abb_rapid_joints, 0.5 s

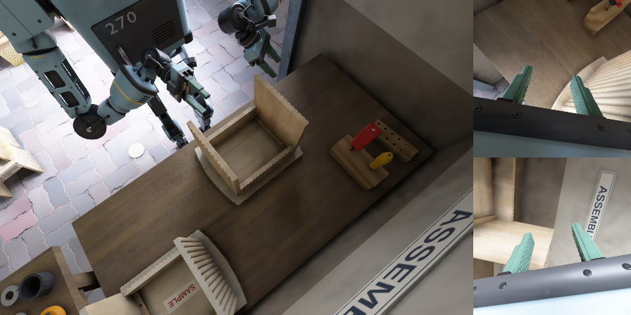R joints 38 16 -76 127 -46 -82 -48, 393 13 262, 97 19 -13, 5 39 92, 58. L joints 64 57 -76 139 22 -108 110, 391 300 208, 56 39 -73, 62 -79 5, 58. Torso joints 496. Base. Camera 798 -108 880, -30 15 -94, 58 81 -6
T_ROB_R: MoveAbsJ [37.8,16.1,-75.7,127.3,-46.4,-81.9,-48.1], vmax, fine, tool0;
T_ROB_R: g_MoveTo 57.7;
T_ROB_L: MoveAbsJ [64.5,56.8,-75.8,139.1,21.9,-108.4,110.0], vmax, fine, tool0;
T_ROB_L: g_MoveTo 58.4;
Set_torso [496.5];
Set_base [0.0,0.0,0.0];

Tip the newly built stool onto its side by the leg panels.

T_ROB_R: MoveAbsJ [39.3,17.1,-82.9,125.5,-52.3,-88.6,-63.3], vmax, fine, tool0;
T_ROB_L: MoveAbsJ [53.3,49.5,-97.2,135.3,-23.2,-111.2,117.1], vmax, fine, tool0;
